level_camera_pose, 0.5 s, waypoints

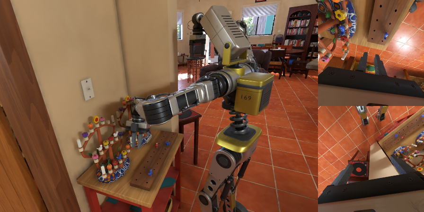R 240 127 1142, 0 100 0, -72 0 -69, 110. L -140 497 712, -13 93 -33, 93 0 -36, 21. Base. Camera 1456, -2 38 92, 100 6 0
R560532535500600500428500431110 L465624428487593467593500464021 B500500500

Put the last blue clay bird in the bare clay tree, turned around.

L480653422488594468593500464021
